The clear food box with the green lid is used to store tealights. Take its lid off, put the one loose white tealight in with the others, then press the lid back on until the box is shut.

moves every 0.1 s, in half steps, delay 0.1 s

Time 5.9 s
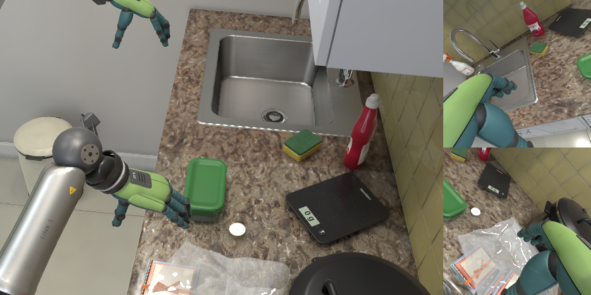C543 R479690404500600500598500521096t515488623i521606624m504606625r487607622l472604602e421682332 L461678528500600500402500479096t515512623i521394624m504394625r487393622l472396602e370656568

hold
Lt500501499i500498499
Lt500508497i500491496m500495498r500498499
Lt499515492i500484491m500490494r500492495l499495497
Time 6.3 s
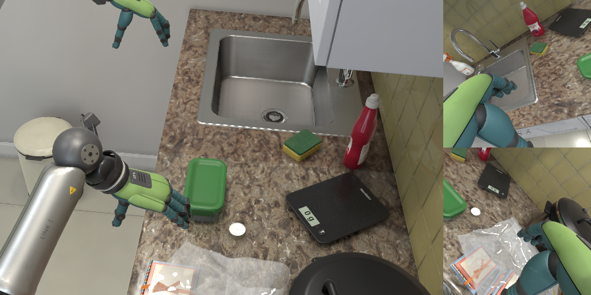C543 R479690404500600500598500521096t515488623i521606624m504606625r487607622l472604602e421683332 L461678528500600500402500479096t515512623i521394624m504394625r487393622l472396602e370656568

Lt501520487i500479485m500482487r500485490l499489492
Lt501517487i500484488m500482486r500483488l498483485
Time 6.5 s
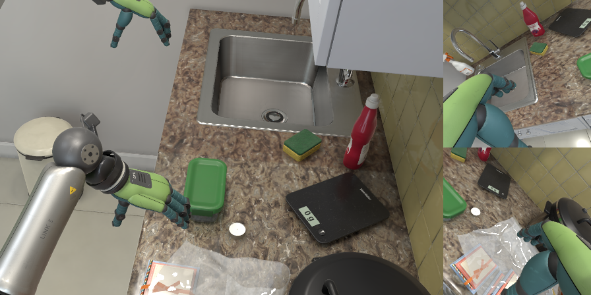C543 R479690404500600500598500521096t515488623i521606624m504606625r487607622l472604602e421683332 L461678528499600500402500479096t515520620i521388622m504389623r487390620l472395602e370656568

Lt500510491i500490490l499487488
Li500495494m500493494r500492494
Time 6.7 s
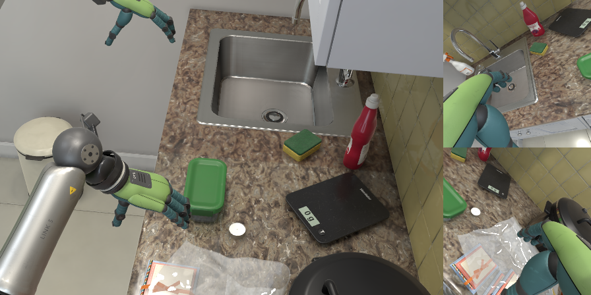C543 R479690404500600500598500521096t515488623i521606624m504606625r487607622l472604602e421683332 L461678528499600500402500479096t516531612i521375613m504377613r487379612l471385594e370656568

Lt499501498m500497498r500494495l500496495
Lt500500499l499496496
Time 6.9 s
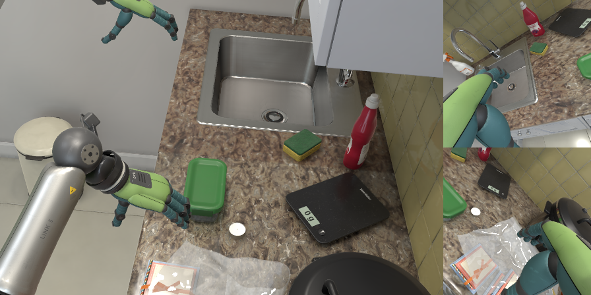C543 R479690404500600500598500521096t515488623i521606624m504606625r487607622l472604602e421682332 L461678528499600500402500479096t515536607i521371608m504371609r487373608l470378588e370656568

hold
Ri501500500r500489501l500498501
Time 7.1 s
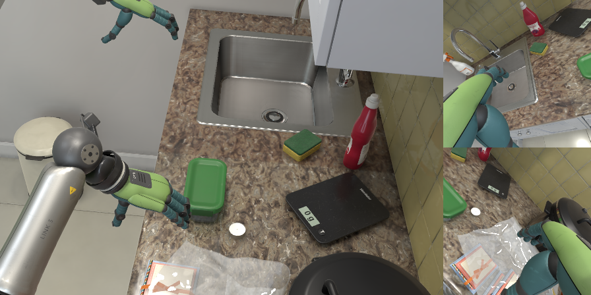C543 R479690404500600500598500521096t515488623i521606624m504606625r487607622l472604602e421682332 L461678528499600500402500479096t515536607i521371607m504370608r487370605l470377586e370656568

Ri502500500m501500500r500458494l502476507
Ri502500500m502500500r502437467l506446496
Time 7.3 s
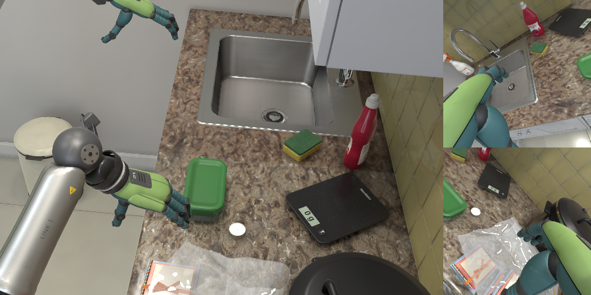C543 R479690404500600500598500521096t515488623i521606624m504606625r487604622l472604603e421682332 L461678528499600500402500479096t515536606i521370607m504370608r487369604l469375584e370656568

Rm502500500r503450448l507440468
Rl505462455
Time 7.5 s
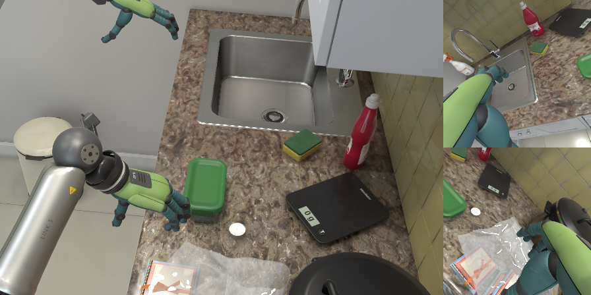C543 R479690404500600500598500521096t515488623i523605624m505606625r488561613l474576609e421682332 L461678528499600500402500479096t515536606i521370607m504370608r487369604l469375583e370656568

Rl501489465
Rl500500486
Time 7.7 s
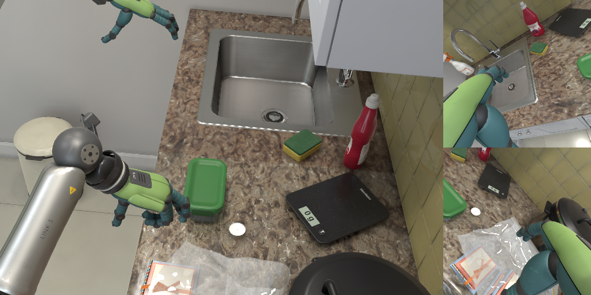C543 R479690404500600500598500521096t515488623i523606624m506606625r490539575l479538576e421682332 L461678528499600500402500479096t515536606i521370607m504370608r487369604l469375583e370656568

Rr500501495l500501494 Li500500501m500501501r500501501
R502504502502500500500 L503504494t500494506i500506506m500506506r500506506l502505506
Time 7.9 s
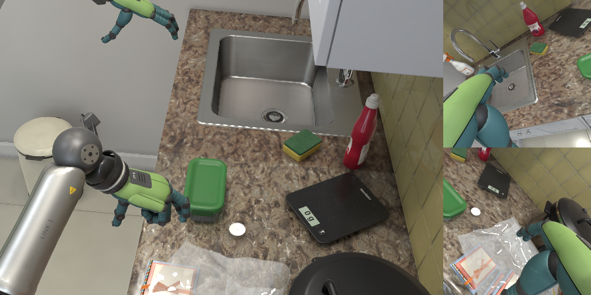C543 R479690404500600500598500521096t515488623i523606624m506606625r490539571l478538563e421682332 L461678528499600500402500479096t515536606i521370607m504370608r487369604l469375583e370656568

R505510509506502501500 L507510487500502500500t500488510i500512510m500512510r500512510l503509510
R509516513510502501500 L514518479498502500500i500513510m500513510r500513510l502508509
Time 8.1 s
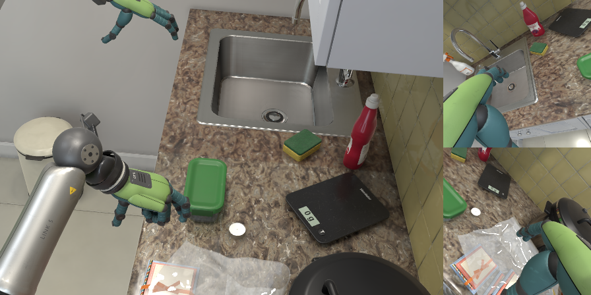C543 R479691404500600501598500521096t515488623i523606624m506606625r490540567l478539560e421683332 L462678528499600500402500479096t515535608i521372608m504371610r487371606l469376585e371657568

R510522517514502501500 L519524474498504500500t500491506i500506504m500506504r500507504l501508508
R512526519516504502500 L523526468t500494503i500506504m500505503r500505503l500504504e544540500
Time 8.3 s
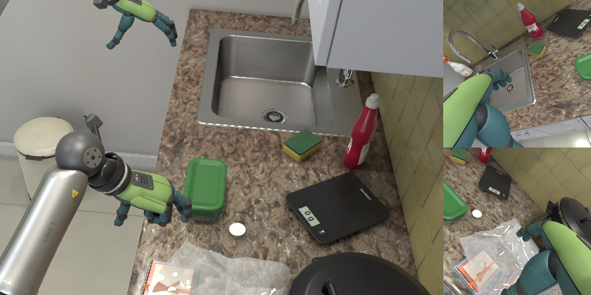C543 R480692406499600505598500520096t515488623i523606624m506606625r490540566l478539560e421685332 L463680525499600500402499479096t515527615i521381616m504380618r487380614l472383592e373659568

R512526521516504500500 L523528468498504500500t500496502m500503502r500503502l500504503e536520497
R514530523518504500500 L524532464498504500500t500502500i500503502m500503501e513470493
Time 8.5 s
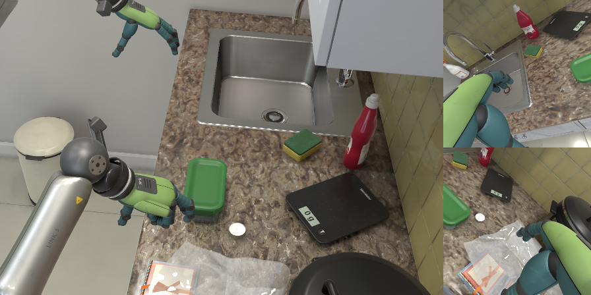C543 R481695408499599511598499519096t515488623i523606624m506606625r490540566l478539560e421688333 L466682522500600500402500481096t515522617i521383618m504383619r487383615l472386596e378663568

R514532523520506502500 L526532458498506498500t500493503i500510504m500506502e503424486
R516536524522506502500 L530536455498506498500t500502498i501500500m500501500e510420479
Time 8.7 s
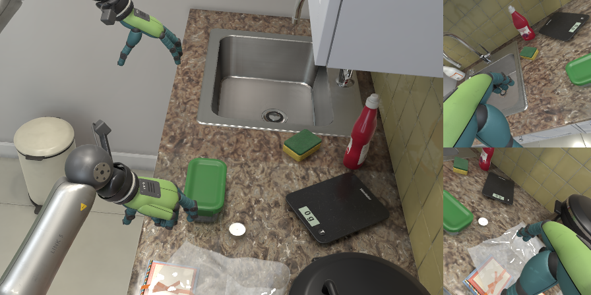C543 R483698411499599517598498518096t515488623i523606624m506606625r490540566l478539560e421691333 L468686518500600499402500483096t515521618i521386620m504385620r487385617l472388597e380660568

R521544532526506500500 L537544447496506500500t500497501i500499500
R526554543532508501500 L544554434496508500500t500502499i500495498
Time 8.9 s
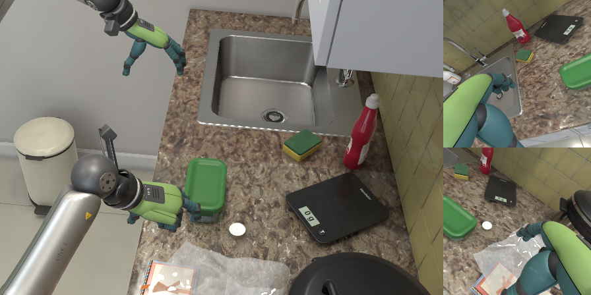C543 R484702414498597525599498515096t515488623i523606624m506606625r490540566l478539560e420696334 L471690513500600499401500485096t515518619i521391622m504388621r487385617l472389597e381651565

R528560545536508503500 L549562426496510498500t502500500m500499500e568448458
R526560545536508503500 L549562426494510497500t500501499e575464455
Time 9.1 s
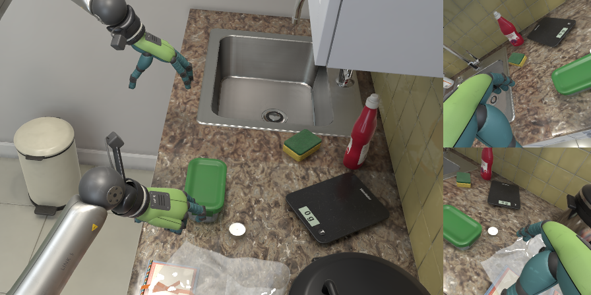C543 R487708419499593537599497512096t515488623i523606624m506606625r490540566l478539560e419702336 L476696506500600497401500488096t515519619i521387620m504386621r487385617l472388597e387642561

R526560547536508501500 L549562428494510497500e579466449
R528560547538510502500 L551562427494508497500e584472442
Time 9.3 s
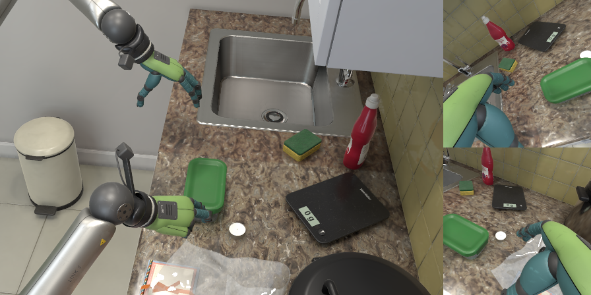C543 R490714425499587549600497508096t515488623i523606624m506606625r490540566l478539560e417709339 L481703498500600496400500492096t516520618i521386620m504386621r487385617l472388597e395638556

R528560545538510502500 L549562426496508500500e584484440
R526562547536508501500 L549562428496510498500
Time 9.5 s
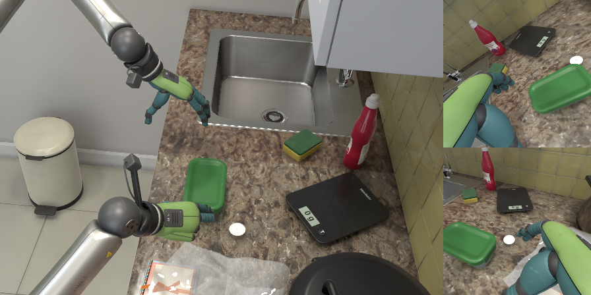C543 R493721430500579561600497504096t515488623i523606624m506606625r490540566l478539560e415716342 L487710489501600494400500496096t515520618i521386620m504386621r487385617l472388597e404635550

R526562547536508501500 L551562427494510497500
R526560547536510501500 L549560428494508497500
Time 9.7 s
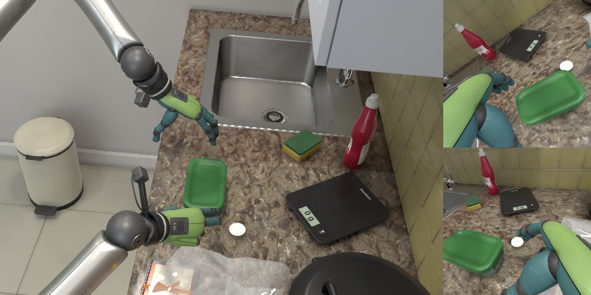C543 R496727436501570571600498501096t515488623i523606624m506606625r490540566l478539560e412723347 L492717481500600493400500500096t515520618i521386620m504386621r487385617l472388597e414634543

R522552540530508501500 L544552438496506498500
R517540532524506500500 L535540451498506498500
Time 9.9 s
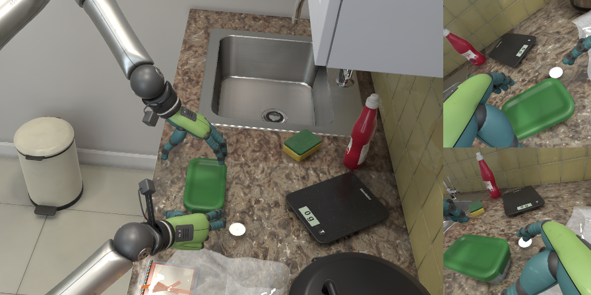C543 R499733441503560580600499497096t515488623i523606624m506606625r490540566l478539560e409729352 L498723473500600491400501503096t515520618i521386620m504386621r487385617l472388597e422635535

R512526521516504502500 L523526468498504498500
R505516513508504501500 L514514483498502498500
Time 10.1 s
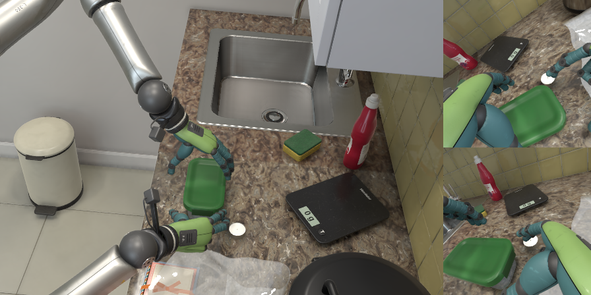C543 R502738445505552585600499495096t515488623i523606624m506606625r490540566l478539560e408732356 L501728467500600490400501505096t515520618i521386620m504386621r487385617l472388597e428637529

R502504504 L507504495
hold
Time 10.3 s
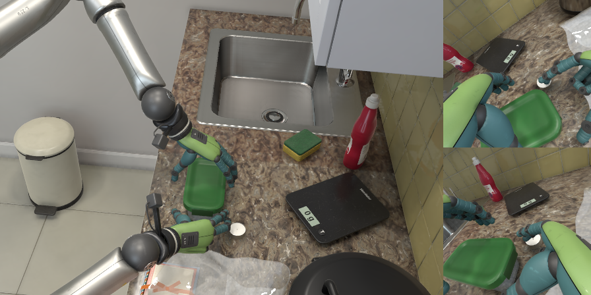C543 R502739447506549587600500494096t515488623i523606624m506606625r490540566l478539560e407733358 L503730465501599489400501506096t515520618i521386620m504386621r487385617l472388597e430638527

hold
hold
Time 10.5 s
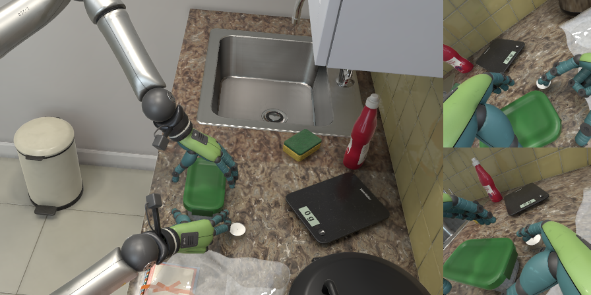C543 R502740447506549587600500493096t515488623i523606624m506606625r490540566l478539560e407733358 L503730465501599489400502506096t515520618i521386620m504386621r487385617l472388597e430638527

hold
R502506504 L500506502
R503514512 L500512502
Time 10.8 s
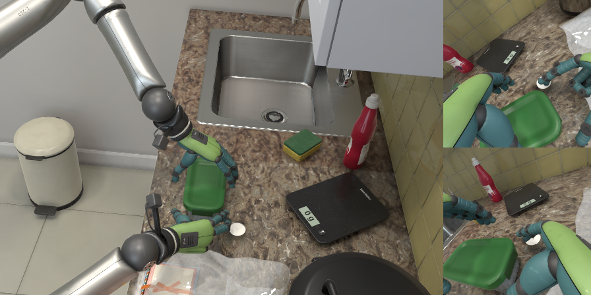C543 R503740447506549587600500493096t515488623i523606624m506606625r490540566l478539560e407733358 L503730465501599489400502506096t515520618i521386620m504386621r487385617l472388597e430638527

R504524522 L502518500
R505530529 L502522500
